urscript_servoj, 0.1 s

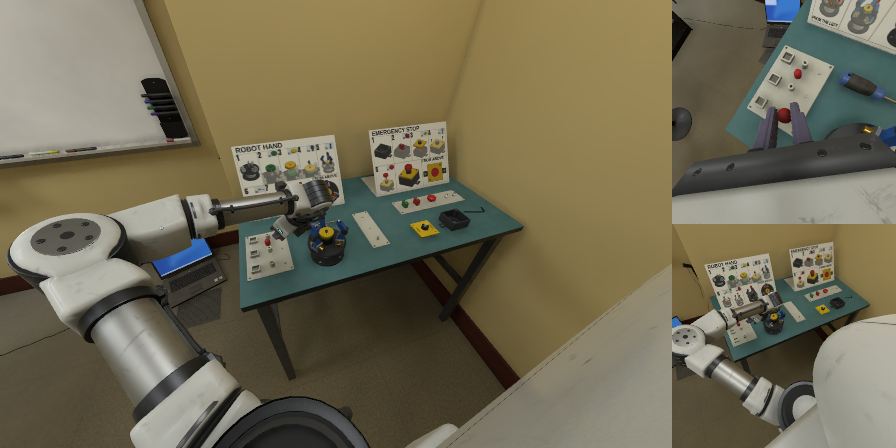R joints -34 108 95 116 -69 -95 64, 759 -99 1000, 52 36 -78, 56 -83 0, 19. Torso joints 654. Base. Head -26 41. Camera 246 -37 1455, 68 -33 -65, -44 -90 0
servoj([-0.5920, 1.8818, 1.6651, 2.0209, -1.1984, -1.6571, 1.1149])
rq_move(212)
set_torso([0.654])
set_base([0.000, 0.000, 0.0000])
set_head([-0.4510, 0.7113])

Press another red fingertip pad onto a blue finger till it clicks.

servoj([-0.6417, 1.9009, 1.5330, 2.1042, -1.2049, -1.5764, 1.3561])
rq_move(255)
set_torso([0.655])
set_head([-0.4484, 0.7116])
